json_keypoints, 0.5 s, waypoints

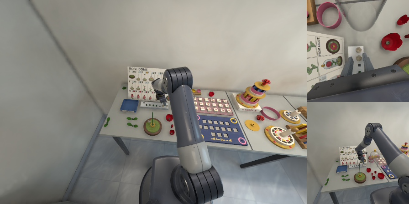R 598 124 76, 7 -29 -96, -97 -24 0, 31. Base. Head 6 50. Camera 18 162 779, 63 6 -77, 10 -100 0
{"arm": {"points": [589.3, 158.8, 190.9, 622.4, 130.6, 76.2, 573.1, 118.2, 76.3]}, "base": [0.0, 0.0, 0.000], "head": [0.099, 0.878]}

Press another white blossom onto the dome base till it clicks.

{"arm": {"points": [588.9, 156.7, 190.0, 622.9, 128.7, 75.5, 573.6, 116.0, 75.3]}}
